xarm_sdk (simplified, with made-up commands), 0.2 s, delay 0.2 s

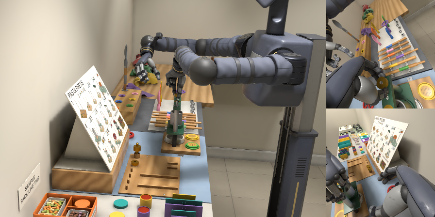R 503 -244 1057, -42 53 -73, 78 62 0, 62, tips 14 8 124, 24 85 125, 6 85 125, -10 40 66, -22 39 60. L 398 -134 1016, 0 0 -100, -7 100 0, 21, tips 16 -30 124, 24 -67 125, 5 -66 125, -10 -41 57, -21 -39 52. Base. Camera 717 1595 1521, -14 -94 -31, -99 13 6
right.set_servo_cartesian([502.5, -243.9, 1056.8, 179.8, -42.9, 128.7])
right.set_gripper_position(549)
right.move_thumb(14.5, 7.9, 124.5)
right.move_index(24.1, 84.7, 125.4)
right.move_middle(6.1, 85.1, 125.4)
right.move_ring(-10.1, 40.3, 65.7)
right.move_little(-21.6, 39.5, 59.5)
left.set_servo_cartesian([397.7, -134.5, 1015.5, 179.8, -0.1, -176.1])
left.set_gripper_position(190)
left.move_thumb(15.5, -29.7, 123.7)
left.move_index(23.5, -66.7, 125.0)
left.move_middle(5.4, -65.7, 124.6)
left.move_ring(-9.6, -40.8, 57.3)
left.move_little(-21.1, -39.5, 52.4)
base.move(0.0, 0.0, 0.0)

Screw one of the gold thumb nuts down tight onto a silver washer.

right.set_servo_cartesian([502.2, -243.8, 1057.0, 179.8, -42.8, 128.7])
right.move_thumb(14.5, 7.5, 124.5)
right.move_index(24.0, 84.9, 125.4)
right.move_middle(6.1, 85.3, 125.4)
right.move_ring(-10.1, 40.4, 65.5)
right.move_little(-21.1, 39.5, 59.3)
left.set_servo_cartesian([397.0, -134.6, 1016.5, 179.8, -0.1, -191.9])
left.set_gripper_position(60)
left.move_thumb(16.8, -49.2, 117.6)
left.move_index(22.7, -56.7, 122.8)
left.move_middle(6.3, -55.9, 121.6)
left.move_ring(-10.6, -41.8, 56.3)
left.move_little(-21.1, -40.5, 51.4)
base.move(-0.1, 0.0, 0.0)
